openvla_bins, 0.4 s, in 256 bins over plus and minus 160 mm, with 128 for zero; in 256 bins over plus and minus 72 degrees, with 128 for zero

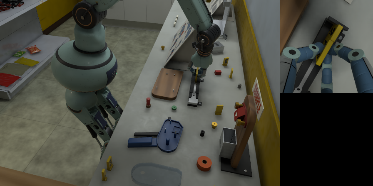R 283 -93 1168, 3 56 83, 97 18 -16, 2, tips 0 -14 146, 6 5 145, -5 5 146. Base. Camera 704, 0 -79 -62

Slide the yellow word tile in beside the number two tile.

128 128 128 128 128 128 0 128 116 135 140 136 138 115 137 141 128 128 128
